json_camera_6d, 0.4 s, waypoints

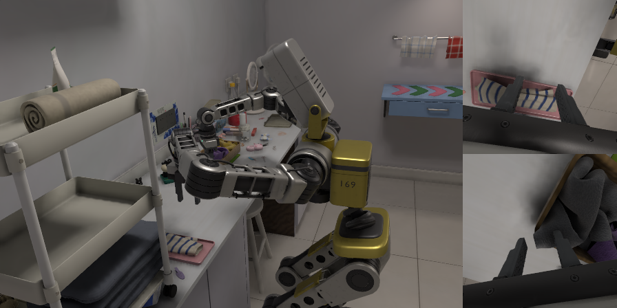R -90 41 1683, 5 93 37, -31 -34 89, 43. L -137 145 1296, 5 92 38, 93 10 -36, 52. Base. Camera 1492, -6 -93 -37
{"right": {"position": [-0.090, 0.041, 1.683], "rotation": [-0.951, 0.162, -0.264, -0.306, -0.341, 0.889], "gripper": 0.043}, "left": {"position": [-0.137, 0.145, 1.296], "rotation": [0.373, -0.368, 0.852, 0.926, 0.098, -0.364], "gripper": 0.052}, "base": [0.000, 0.000, 0.000]}

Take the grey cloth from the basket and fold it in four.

{"right": {"position": [-0.090, 0.048, 1.686], "rotation": [-0.951, 0.162, -0.265, -0.306, -0.342, 0.889], "gripper": 0.043}, "left": {"position": [-0.137, 0.145, 1.296], "rotation": [0.373, -0.368, 0.852, 0.926, 0.098, -0.364], "gripper": 0.052}, "base": [0.000, 0.000, 0.000]}
